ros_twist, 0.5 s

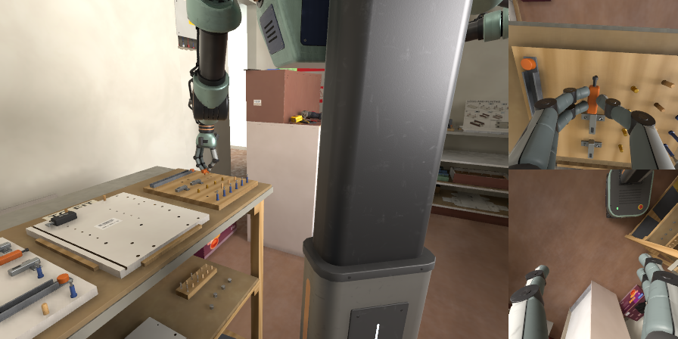R 352 -381 279, 0 0 -100, 0 100 0, 126, tips 0 -75 146, 12 74 147, -12 74 147. L 600 277 75, 3 4 -100, -61 -79 -5, 9, tips 0 13 144, 12 -13 146, -12 -14 146. Base. Camera -498 266 393, 94 -16 -29, -17 -99 0

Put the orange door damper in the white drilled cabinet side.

right_twist: {linear: {x: -0.001, y: 0.001, z: 0.000}, angular: {x: 0.00, y: 0.00, z: 0.00}}
right_gripper: {position: 0.126}
right_thumb: {thumb_x: 0.000, thumb_y: 0.000, thumb_z: 0.000}
right_index: {index_x: 0.000, index_y: 0.000, index_z: 0.000}
right_middle: {middle_x: 0.000, middle_y: 0.000, middle_z: 0.000}
left_twist: {linear: {x: -0.170, y: 0.165, z: 0.008}, angular: {x: 0.00, y: 0.00, z: 0.00}}
left_gripper: {position: 0.000}
left_thumb: {thumb_x: 0.000, thumb_y: 0.000, thumb_z: 0.000}
left_index: {index_x: 0.000, index_y: 0.000, index_z: 0.000}
left_middle: {middle_x: 0.000, middle_y: 0.000, middle_z: 0.000}
cmd_vel: {linear: {x: 0.000, y: 0.000}, angular: {z: 0.000}}
